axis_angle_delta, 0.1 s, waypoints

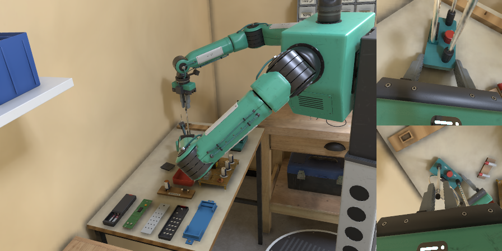R 713 6 194, 1 -1 -100, -100 -3 -1, 17. L 653 92 21, 55 -61 -57, -75 -67 0, 58. Base. Camera -338 1208 887, 59 -67 -45, -78 -61 -11

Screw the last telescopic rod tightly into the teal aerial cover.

right position: 0.0 0.0 0.0; rotation: -0.01 0.01 1.00 41.3
left position: 0.1 0.0 -0.1; rotation: -0.38 0.21 -0.90 0.7; gripper: 5.2
base: 0.0 0.0 0.0
